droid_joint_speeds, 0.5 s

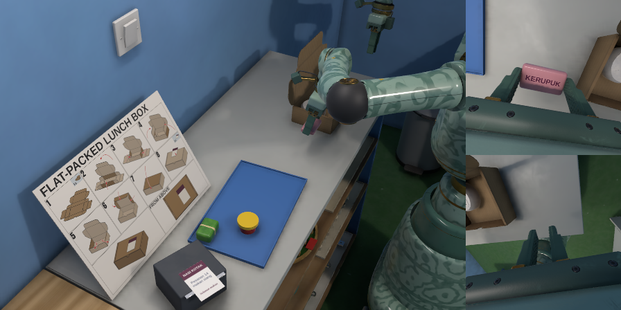R joints 79 59 -73 118 120 -100 89, 429 -219 141, 0 24 -97, -2 -97 -24, 19. L joints 99 49 -106 119 97 -88 103, 457 209 97, 20 3 -98, 6 -100 -1, 69. Torso joints 315. Base. Camera 60 1347 971, 38 -66 -64, -87 -50 0

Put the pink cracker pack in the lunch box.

[0.00, 0.00, 0.00, 0.00, 0.00, 0.00, 0.00, 0.82, -0.04, -0.78, 0.03, -0.30, 0.07, -0.06, 0.40, 0.42, 0.000, 0.000, 0.000, 0.000]
